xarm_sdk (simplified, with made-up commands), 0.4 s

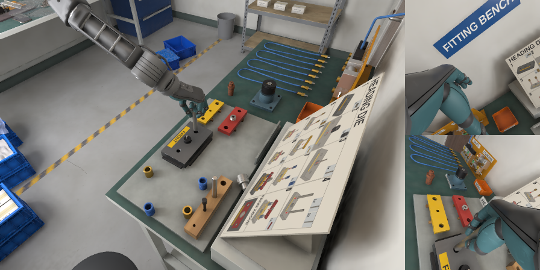R 206 -340 122, 2 2 -100, 72 70 3, 7, tips 15 37 124, 24 57 125, 6 59 125, -10 43 55. L 456 -57 496, 0 0 -100, -100 0 0, 96, tips 15 12 123, 21 -106 124, 4 -106 125, -13 -107 122. Camera 571 -803 658, -39 55 -74, 83 56 -3
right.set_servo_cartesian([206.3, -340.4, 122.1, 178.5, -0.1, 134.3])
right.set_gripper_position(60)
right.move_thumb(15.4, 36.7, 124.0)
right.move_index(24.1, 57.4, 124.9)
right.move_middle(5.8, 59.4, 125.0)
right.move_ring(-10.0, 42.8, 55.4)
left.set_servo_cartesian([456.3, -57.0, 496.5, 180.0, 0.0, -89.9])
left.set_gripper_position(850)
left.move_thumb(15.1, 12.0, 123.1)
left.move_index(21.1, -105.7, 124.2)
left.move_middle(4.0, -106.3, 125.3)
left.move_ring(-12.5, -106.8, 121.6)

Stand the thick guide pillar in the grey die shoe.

right.set_servo_cartesian([209.1, -339.3, 112.6, 178.7, 0.4, 134.3])
right.set_gripper_position(0)
right.move_thumb(17.3, 52.9, 117.7)
right.move_index(22.4, 50.3, 122.2)
right.move_middle(5.6, 50.6, 121.0)
right.move_ring(-9.9, 42.8, 55.4)
